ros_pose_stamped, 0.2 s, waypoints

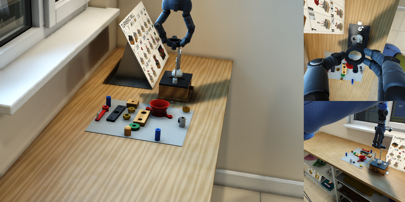R 775 -242 243, 1 0 -100, -98 -20 -1, 49, tips 0 -36 176, 15 35 178, -15 35 178. Base. Camera 261 1483 814, 29 -86 -42, -94 -35 6
pose: {position: {x: 0.7751, y: -0.2417, z: 0.2425}, orientation: {x: -0.774, y: 0.633, z: -0.001, w: 0.004}}
gripper: {position: 0.0485}
thumb: {thumb_x: 0.0000, thumb_y: -0.0359, thumb_z: 0.1762}
index: {index_x: 0.0152, index_y: 0.0346, index_z: 0.1777}
middle: {middle_x: -0.0152, middle_y: 0.0355, middle_z: 0.1777}
base: {forward: 0.0000, left: 0.0000, turn_left: 0.000}

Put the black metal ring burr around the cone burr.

pose: {position: {x: 0.7664, y: -0.2698, z: 0.2373}, orientation: {x: -0.737, y: 0.676, z: 0.000, w: -0.001}}
gripper: {position: 0.0335}
thumb: {thumb_x: 0.0000, thumb_y: -0.0217, thumb_z: 0.1723}
index: {index_x: 0.0152, index_y: 0.0238, index_z: 0.1755}
middle: {middle_x: -0.0152, middle_y: 0.0231, middle_z: 0.1750}
